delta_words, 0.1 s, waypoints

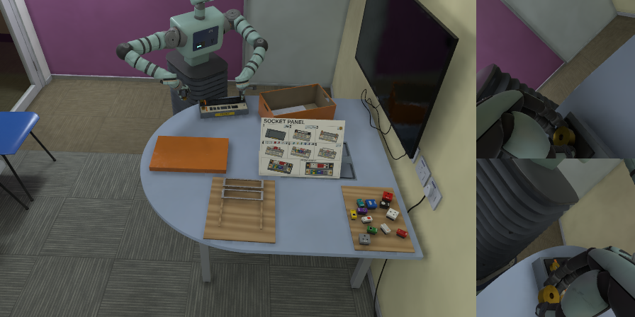R -299 1289 1902, 0 100 0, 68 0 73, 16, tips 13 24 104, 20 53 105, 5 53 105. L 45 1359 2023, -1 100 0, 10 0 -99, 16, tips 12 -23 104, 20 -52 106, 5 -50 105. Base. Camera 1419, 1 68 73, 100 -2 0

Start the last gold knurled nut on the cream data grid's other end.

R right 1 cw 1 close 14t502519494i498490497m499491496 L right 0 cw 22 tipright 1 close 14t503481494i498513495m500507497 B500500500
